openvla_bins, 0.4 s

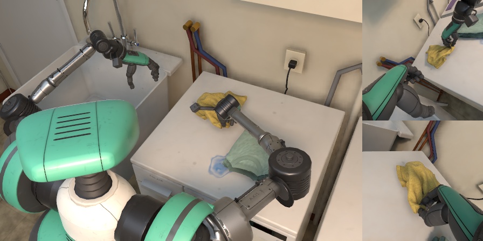R 157 15 1304, 10 68 72, 14 -73 67, 0, tips 16 48 121, 19 60 126, 4 55 124, -12 53 122, -28 55 109. L -132 -138 1267, 10 70 71, -91 36 -23, 72, tips 15 -3 124, 21 -91 125, 4 -91 125, -12 -92 121, -28 -93 108. Base. Camera 1831, -9 -69 -71

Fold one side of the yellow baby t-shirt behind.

121 124 114 128 128 128 0 128 128 128 128 128 128 128 128 128 128 128 128 128 128 128 128 128 128 128 128 128 193 128 128 128 128 128 128 128 128 128 128 128 128 128 128 128 128 128 128
